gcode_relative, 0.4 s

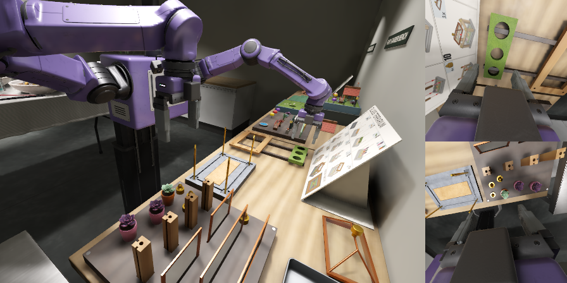R 400 -239 216, 0 1 -100, 0 -100 -1, 94. L 630 317 68, -1 0 -100, -100 -2 1, 74. Base. Camera 689 -560 392, -47 77 -43, 84 54 7

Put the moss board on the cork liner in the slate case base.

T2 G91 G1 X0.0 Y0.5 Z-3.4
